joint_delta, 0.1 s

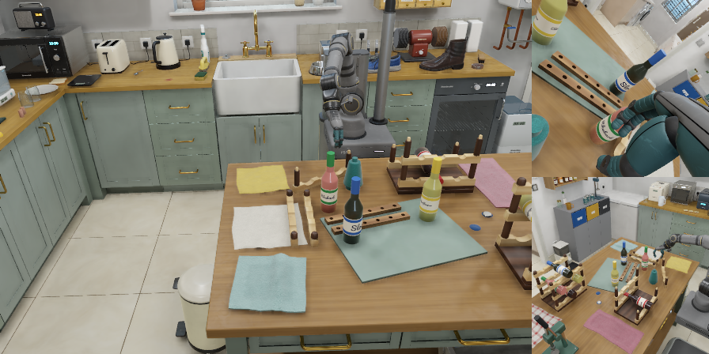R joints -78 -12 -96 107 5 38 -27, 481 -131 205, 0 0 -100, 100 4 0, 33, tips 12 17 104, 20 62 105, 5 62 105. Torso joints 579. Base. Camera 1903 -365 908, -86 -2 -51, 0 100 -4

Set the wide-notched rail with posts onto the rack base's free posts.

R505503505501502500499501t500500500i500500500m500500500 B505478500
